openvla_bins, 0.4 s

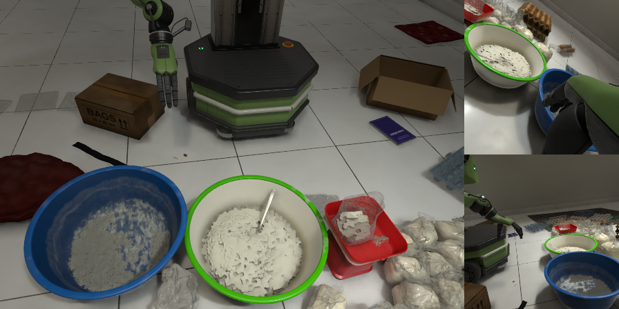R -179 -186 904, -3 74 67, 18 67 -72, 96, tips 15 -12 123, 21 106 124, 4 106 125, -13 107 122. Camera 794, 5 -71 -70

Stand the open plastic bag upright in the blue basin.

173 145 86 91 156 131 255 128 128 128 128 128 128 128 128 128 128 128 128
